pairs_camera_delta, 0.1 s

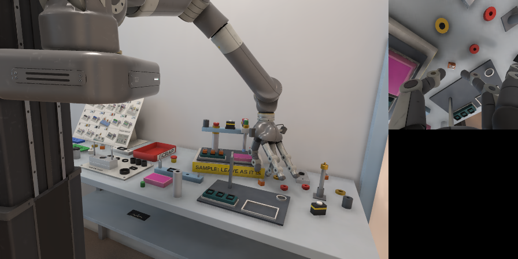R 253 143 890, -1 99 14, 41 14 -90, 34, tips 0 -30 176, 30 124 158, 0 28 178, -30 125 157. Base. Camera 385, 4 -98 -21

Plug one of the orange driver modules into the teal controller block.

position x=+0 y=+9 z=+2 rotation rx=+0.0 ry=-0.1 rz=+0.0 grip=+1 thumb thumb_x=+0 thumb_y=+0 thumb_z=+1 index index_x=+0 index_y=+2 index_z=-1 middle middle_x=+0 middle_y=+0 middle_z=+0 ring ring_x=+0 ring_y=+0 ring_z=+0
